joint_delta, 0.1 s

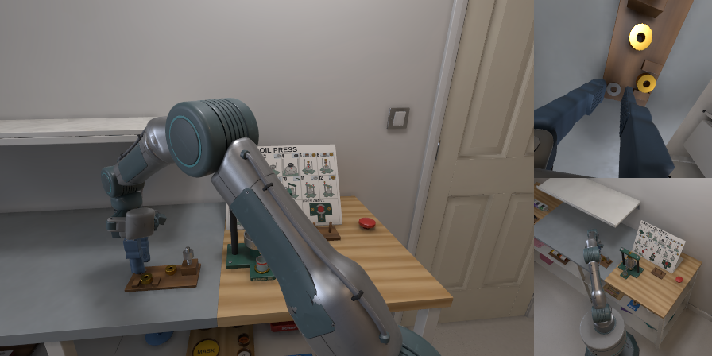R joints -46 40 79 2 63 -45, 465 460 34, -5 0 -100, -100 0 5, 28. Torso joints 71. Base. Camera -180 167 515, 93 -8 -35, -9 -100 -1

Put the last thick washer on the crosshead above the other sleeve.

R500504504500491500500 B500500500
